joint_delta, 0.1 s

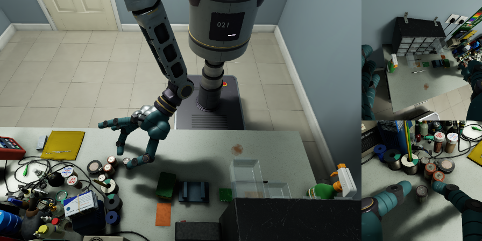R joints 13 74 -1 102 42 -66 73, 755 -416 849, 54 -61 -58, -74 -67 1, 45, tips 0 -38 232, 37 164 207, 0 35 234, -37 164 207. L joints 14 13 -17 118 70 39 -8, 714 334 1324, 66 -47 -58, -27 -88 39, 202, tips 0 120 232, 37 -117 234, 0 -117 234, -37 -117 234. Torso joints 281. Camera 1118 -192 1628, -57 -2 -82, -2 100 -1

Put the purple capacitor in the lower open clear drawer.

R505518497485490500506501t500500500i500499500m500500500r500499500 Li500500500m500500500r500500500
